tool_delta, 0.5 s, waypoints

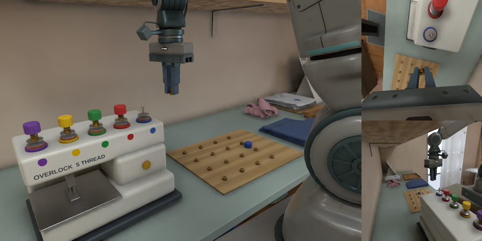R -27 141 646, -1 100 0, -81 -1 58, 13. Base. Camera 418, -1 34 94, 100 2 0

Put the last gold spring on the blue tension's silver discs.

R578529480501500531494
